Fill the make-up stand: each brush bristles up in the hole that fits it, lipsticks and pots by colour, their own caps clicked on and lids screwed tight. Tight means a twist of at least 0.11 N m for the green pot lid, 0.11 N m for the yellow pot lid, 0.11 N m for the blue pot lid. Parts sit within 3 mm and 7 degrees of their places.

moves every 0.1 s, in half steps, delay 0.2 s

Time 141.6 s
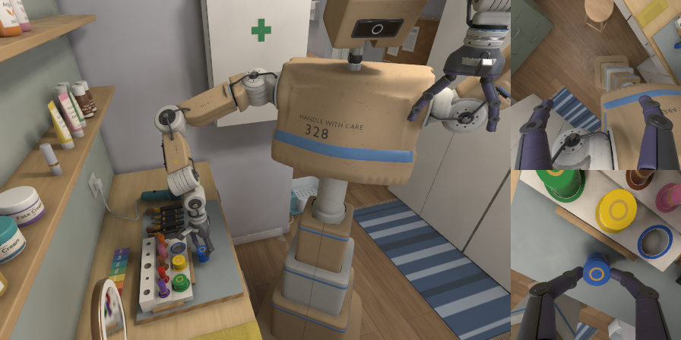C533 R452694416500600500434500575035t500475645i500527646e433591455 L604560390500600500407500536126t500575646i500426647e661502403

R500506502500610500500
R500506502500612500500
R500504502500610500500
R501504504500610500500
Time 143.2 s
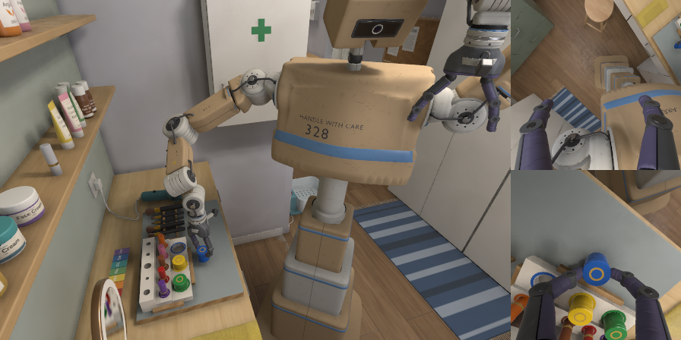C533 R451695416500600500569500428035t500475645i500527646e436600461 L604560390500600500407500536126t500575646i500426647e661502403

R503506504500610500500
R503506504500610500500
R503504504500610500500
R503506504500610500500
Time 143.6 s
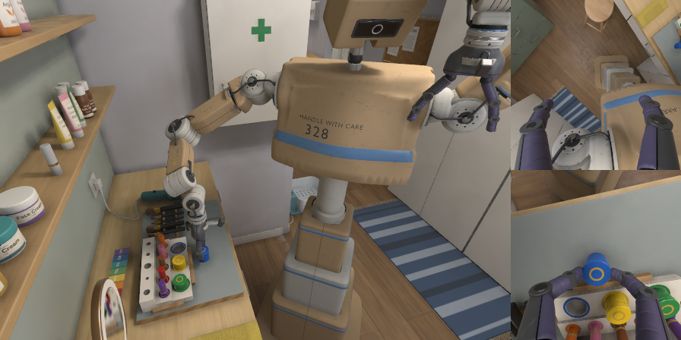C533 R451695417500600500508500400035t500475645i500527646e437603463 L604560390500600500407500536126t500575646i500426647e661502403

R503506504500612500500
R503504504500590500500
R503504504500548500500
hold
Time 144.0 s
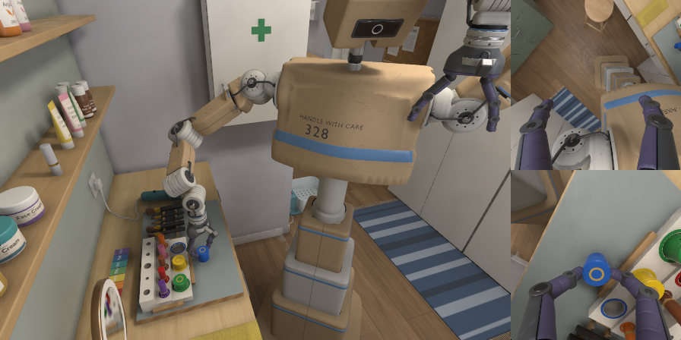C533 R451695417500600500436500423035t500475645i500527646e439606464 L604560390500600500407500536126t500575646i500426647e661502403

hold
R502498502
R501490504502492500500
R500490502500454500500e490484491
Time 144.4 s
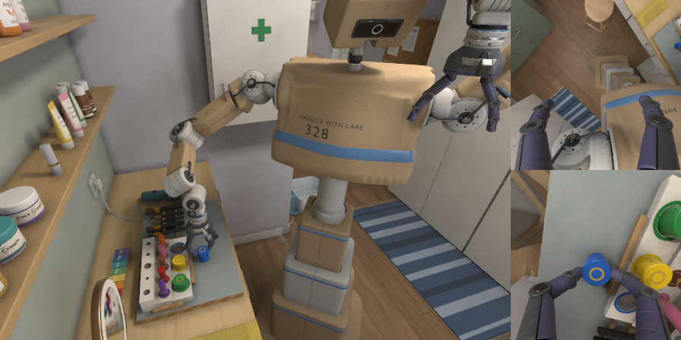C533 R451695417500600500416500446035t500475645i500527646e439607465 L604560390500600500407500536126t500575646i500426647e661502403

R500492502500414500500e486474488
R500496502500392500500
R502496502500386500500
R500498502500386500500
